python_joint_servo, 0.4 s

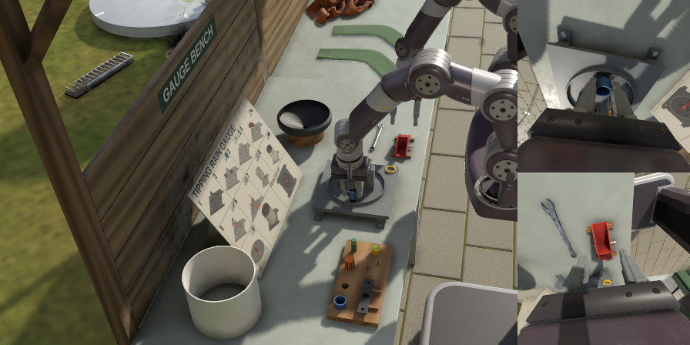R joints 12 -5 52 105 28 34 -126, 337 -187 89, -1 27 -96, -100 0 0, 56. L joints -3 10 53 80 16 38 -100, 435 128 70, -1 -17 -98, 100 0 -1, 28. Torso joints 715. Base. Camera 173 1443 1274, 29 -71 -64, -95 -29 -11
right.servo_j([0.208, -0.083, 0.910, 1.835, 0.488, 0.598, -2.204])
right.gripper.move(0.056)
left.servo_j([-0.060, 0.182, 0.918, 1.397, 0.286, 0.662, -1.741])
left.gripper.move(0.028)
torso.move(0.715)
base.move(0.000, 0.000, 0.000)

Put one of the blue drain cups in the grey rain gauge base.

left.servo_j([-0.073, 0.196, 0.913, 1.389, 0.272, 0.659, -1.714])
left.gripper.move(0.020)
